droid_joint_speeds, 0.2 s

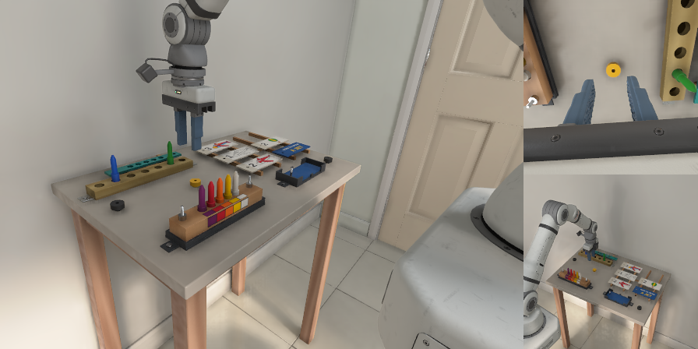R joints -10 44 91 0 45 -88, 647 99 874, 0 0 -100, 99 12 0, 36. Torso joints 497. Base. Camera 104 443 1090, 62 -67 -41, -71 -71 7

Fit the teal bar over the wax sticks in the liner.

[0.01, 0.47, -0.95, 0.00, 0.48, -0.01, 0.67, 0.000, 0.000, 0.000, 0.00]
